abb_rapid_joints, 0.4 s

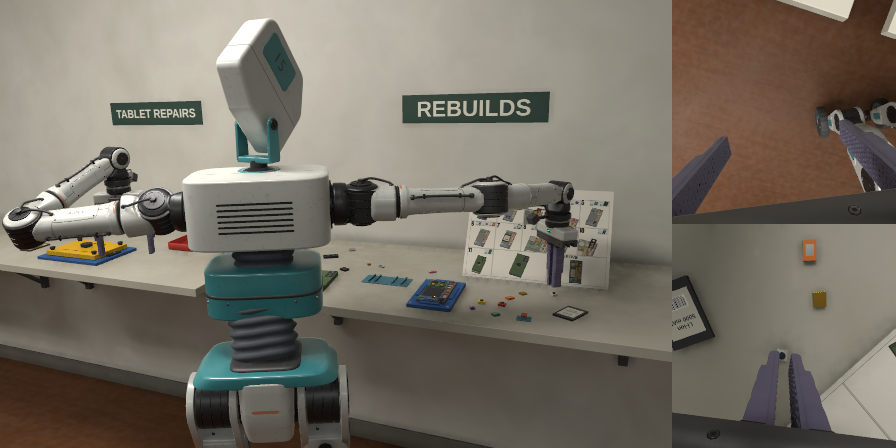R joints 94 92 -102 43 -84 84 -150, 235 -794 42, 1 0 -100, 98 17 1, 13. L joints 135 98 -108 130 103 -114 35, 269 410 179, 0 0 -100, 0 -100 0, 128. Torso joints 389. Base. Camera -1296 -157 616, 97 -2 -24, -2 -100 -4
T_ROB_R: MoveAbsJ [93.9,92.3,-102.3,42.6,-83.8,83.9,-150.0], vmax, fine, tool0;
T_ROB_R: g_MoveTo 12.5;
T_ROB_L: MoveAbsJ [135.2,98.2,-108.0,129.6,103.2,-114.2,35.3], vmax, fine, tool0;
T_ROB_L: g_MoveTo 128.0;
Set_torso [388.6];
Set_base [0.0,0.0,0.0];

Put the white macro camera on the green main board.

T_ROB_R: MoveAbsJ [91.3,91.4,-105.0,41.4,-79.5,80.7,-150.9], vmax, fine, tool0;
